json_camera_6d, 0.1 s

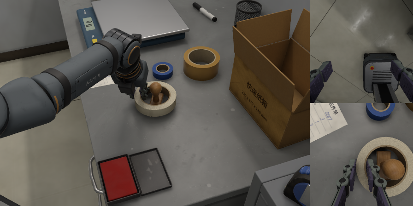R -45 -27 886, 11 37 92, 98 13 -17, 19. L -615 -275 1134, 3 71 70, 89 31 -34, 106. Camera 641, -3 -71 -70
{"right": {"position": [-0.045, -0.027, 0.886], "rotation": [0.183, -0.919, 0.348, 0.977, 0.130, -0.171], "gripper": 0.019}, "left": {"position": [-0.615, -0.275, 1.134], "rotation": [0.459, -0.633, 0.624, 0.888, 0.305, -0.344], "gripper": 0.106}}

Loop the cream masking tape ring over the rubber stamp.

{"right": {"position": [-0.045, -0.019, 0.893], "rotation": [0.183, -0.920, 0.347, 0.976, 0.129, -0.174], "gripper": 0.000}, "left": {"position": [-0.615, -0.275, 1.134], "rotation": [0.459, -0.633, 0.623, 0.888, 0.304, -0.344], "gripper": 0.106}}
